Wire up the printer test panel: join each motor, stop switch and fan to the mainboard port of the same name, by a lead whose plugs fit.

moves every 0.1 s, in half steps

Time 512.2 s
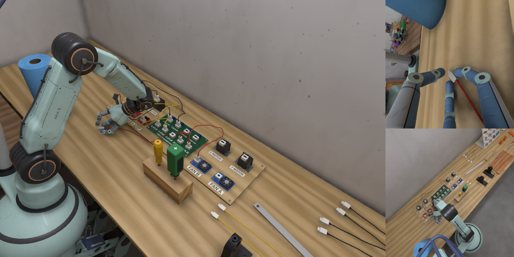C544 R408703461420560496560580504022t500481647i517509647m483509646e418597426

R501508502
R500500500
Ri500503501m500503501
hold
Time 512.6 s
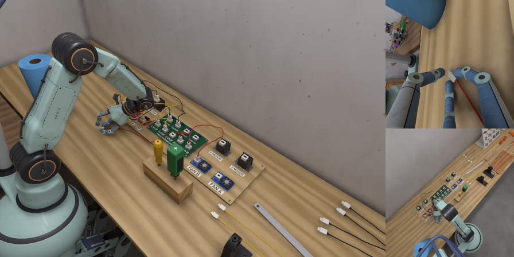C544 R408703461420560496560580504022t500481647i517509647m483509646e418598426

Ri500501500m500502500
Ri500501500
hold
Rt500506500i495498500m504499500
R500502500
R500504500t500506500
R500504500t500506500i495497500m504498501
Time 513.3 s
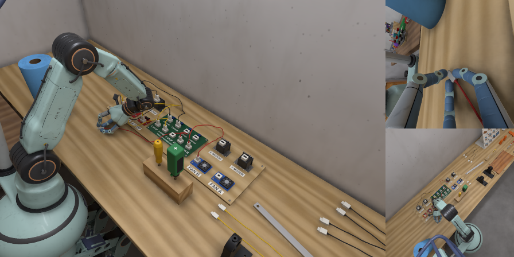C544 R408704461420560496560580504013t500487647i513507647m486507646e418598426

R501506502t500506500i499500500m500501501
Rt500506500m500502500
R498506501t500506500
R498508501t500503498i493498498m507499498
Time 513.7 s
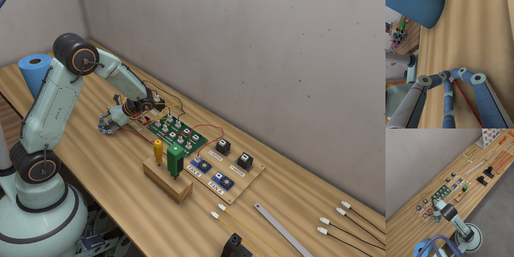C544 R408704461420560496560580504007t500493647i512504646m486504646e418598427

Rt500508494i486495493m514495494
R497508499t500513490i479491488m521492489
R497508499t500516490i478492486m523492487
R498510501t500515491m522493487
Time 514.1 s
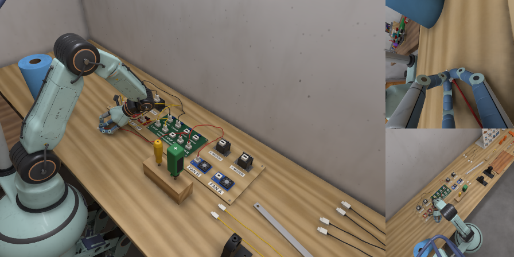C544 R408705461420560496560580504003t500494645i511502645m488501645e419598427

hold
Rt500514492m522494488
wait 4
R498504501
R498496501
R497488499
